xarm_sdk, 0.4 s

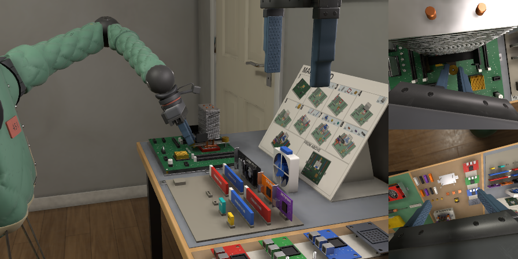R 576 -591 362, 0 0 -100, 0 100 0, 110. L 627 138 48, 39 -15 -91, -35 -94 0, 20. Base. Camera 324 -1054 435, 25 93 -28, 97 -26 -2
right.set_servo_cartesian([576.3, -590.7, 362.2, 179.9, -0.1, 180.0])
right.set_gripper_position(850)
left.set_servo_cartesian([626.9, 137.5, 48.4, -180.0, -24.9, -20.6])
left.set_gripper_position(156)
base.move(0.0, 0.0, 0.0)

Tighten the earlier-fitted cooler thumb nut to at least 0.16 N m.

right.set_servo_cartesian([576.4, -590.8, 362.1, 179.9, -0.1, 180.0])
left.set_servo_cartesian([626.9, 137.5, 48.2, -179.9, -24.8, -20.1])
left.set_gripper_position(272)
